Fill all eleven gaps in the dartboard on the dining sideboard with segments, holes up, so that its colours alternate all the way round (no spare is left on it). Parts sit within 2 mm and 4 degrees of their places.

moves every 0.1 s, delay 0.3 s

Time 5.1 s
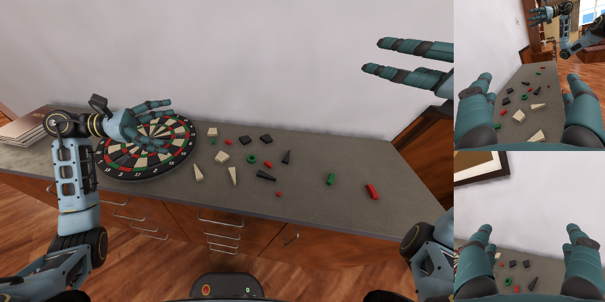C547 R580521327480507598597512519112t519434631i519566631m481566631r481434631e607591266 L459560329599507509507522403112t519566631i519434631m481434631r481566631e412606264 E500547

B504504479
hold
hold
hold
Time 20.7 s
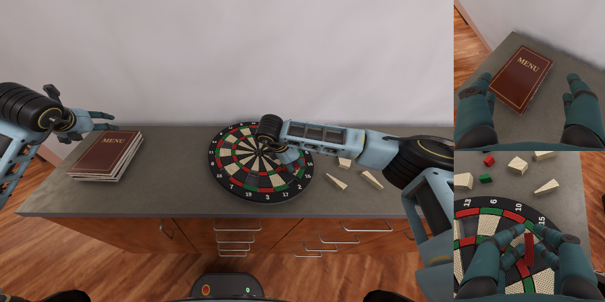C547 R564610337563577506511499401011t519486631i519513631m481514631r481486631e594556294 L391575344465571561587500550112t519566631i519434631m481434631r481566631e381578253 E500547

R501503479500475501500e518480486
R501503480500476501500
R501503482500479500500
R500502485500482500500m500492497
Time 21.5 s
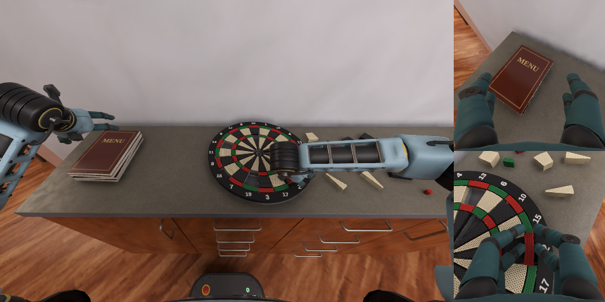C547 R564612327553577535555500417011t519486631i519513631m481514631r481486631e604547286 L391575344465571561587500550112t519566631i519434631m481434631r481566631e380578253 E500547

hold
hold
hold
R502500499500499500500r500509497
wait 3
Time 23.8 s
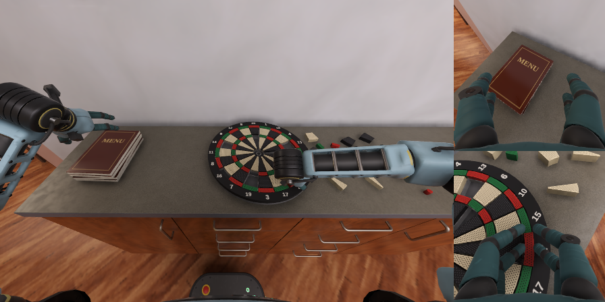C547 R564615327550578537559500420011t519486631i519513631m481514631r481486631e606548285 L391575344465571561587500550112t519566631i519434631m481434631r481566631e380578253 E500547

R501500499
hold
Rm500491497
hold
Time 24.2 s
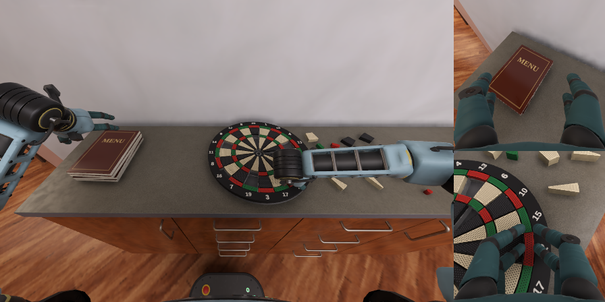C547 R564615327550578537559500420011t519486631i519513631m481514631r481486631e606548285 L391575344465571561587500550112t519566631i519434631m481434631r481566631e381578253 E500547

hold
Rt500492500i500508500m500500498r500500497
Rm500501498r500499497
Rm500503498r500498498
Rm500503499r500497499
Rm500504500r500496500
Rm500505502r500495502
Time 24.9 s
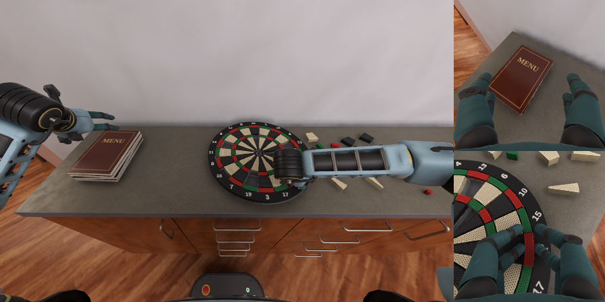C547 R564615327550578537559500420021t519481631i519518631m481515630r481485630e606548285 L391575344465571561587500550112t519566631i519434631m481434631r481566631e381578253 E500547

hold
hold
R500495499
R501491499
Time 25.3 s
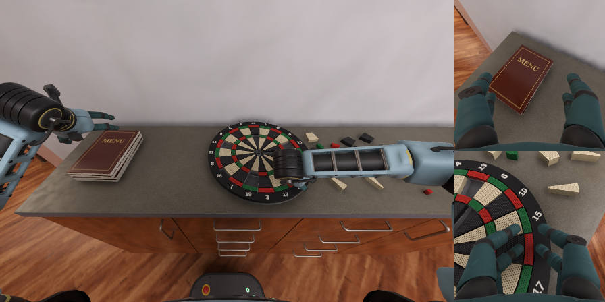C547 R564615327550578537559500420027t519478631i519521631m481519630r481481629e606548285 L391575344465571561587500550112t519566631i519434631m481434631r481566631e381578253 E500547

R502489497
R504490495
R508493490
R512496487
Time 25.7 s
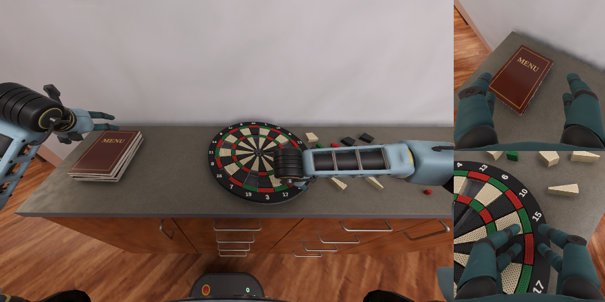C547 R564614327550578537559500420027t519478631i519521631m481521631r481479631e606548285 L391575344465571561587500550112t519566631i519434631m481434631r481566631e381578253 E500547

R511500488
R507503492
R503504497
R501503500
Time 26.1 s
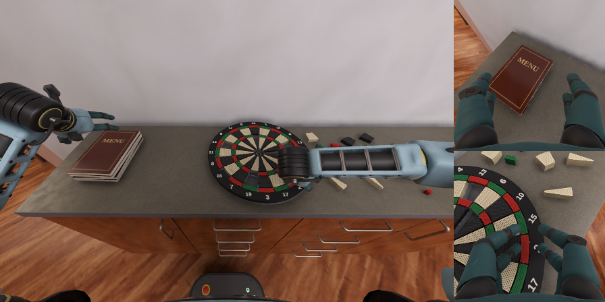C547 R566611324550578537560500420027t519478631i519521631m481521631r481479631e609547282 L391575344465571561587500550112t519566631i519434631m481434631r481566631e381578253 E500547

R501504501
R501505500
R501507499
R500506499
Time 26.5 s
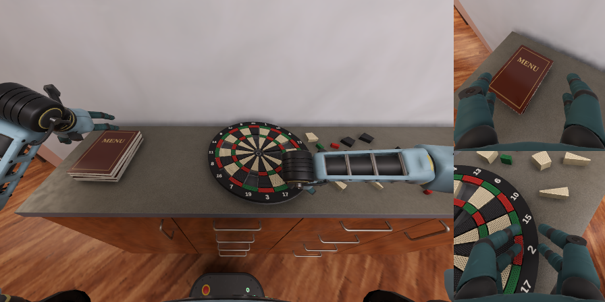C547 R568612323550578537559500420027t519478631i519521631m481521631r481479631e610547281 L391575344465571561587500550112t519566631i519434631m481434631r481566631e380578253 E500547

R498500501
R495493504
R491490508
R489493510
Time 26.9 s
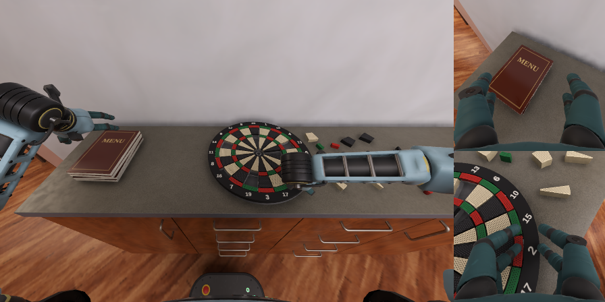C547 R568614323550578537559500420027t519478631i519521631m481521631r481479631e610548281 L391575344465571561587500550112t519566631i519434631m481434631r481566631e380578253 E500547

R491496508
R495499504501500500500
R499499500
hold
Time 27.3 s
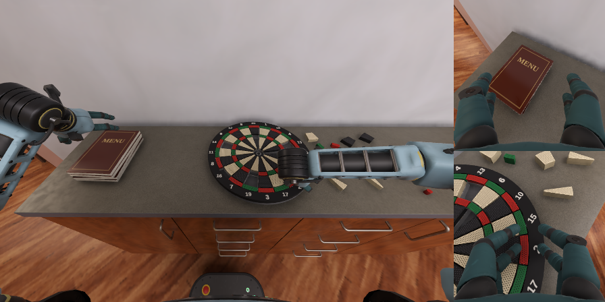C547 R565612325550578537559500420027t519478631i519521631m481521631r481479631e608547283 L391575344465571561587500550112t519566631i519434631m481434631r481566631e380578253 E500547

hold
hold
hold
R518495513501497499500t500489500i500512500m500512500r500488500
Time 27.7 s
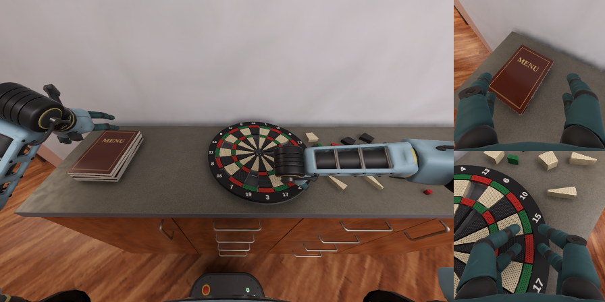C547 R564612327550578537559500420027t519478631i519521631m481521631r481479631e606547284 L391575344465571561587500550112t519566631i519434631m481434631r481566631e381578253 E500547

R536490527501494498500t500484500i500517500m500517500r500483500
R551489538502491497500m500515500e526494470
R556492541503490497500r500491500e525496469
R556495542504489497500
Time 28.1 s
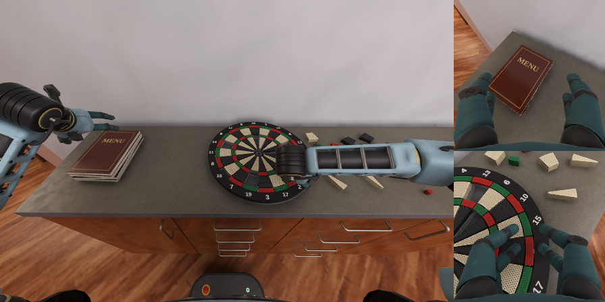C547 R567611329550577538561500420036t519473632i519526631m481526631r481474631e607547284 L391575344465571561587500550112t519566631i519434631m481434631r481566631e381578253 E500547

R556497543504489496500
R556498543504489496500
R557499542504489496500
R557499542504489497500
